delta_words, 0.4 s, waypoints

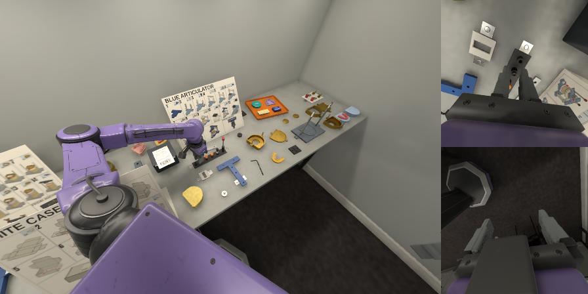R 520 420 34, 0 100 0, 96 0 27, 94. L -110 627 416, 0 100 -1, -72 0 69, 22. Base. Head 29 52. Camera 674, 0 79 62, 100 0 0

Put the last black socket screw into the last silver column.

R right 0 L left 1 down 16 tipaway 1 B500500500
